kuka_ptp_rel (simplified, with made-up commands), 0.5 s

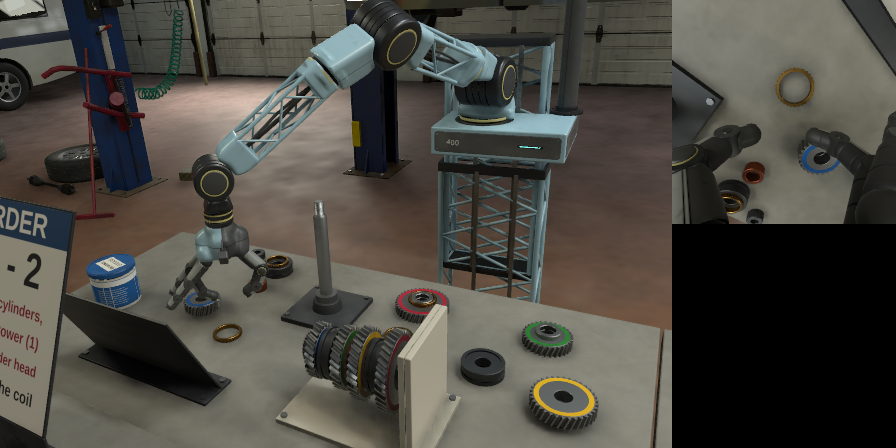R joints 10 65 -31 70 35 53 7, 804 -377 992, 0 -1 -100, 59 -81 1, 54, tips 0 -40 162, 30 124 157, 0 37 164, -30 124 157. Torso joints 695. Base. Camera 1664 372 1628, -81 -44 -40, -45 89 -7

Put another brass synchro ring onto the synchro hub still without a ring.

PTP_REL {A1 -0.08, A2 3.98, A3 0.06, A4 -6.75, A5 0.00, A6 2.30, A7 4.28}
GRIP(53.1)
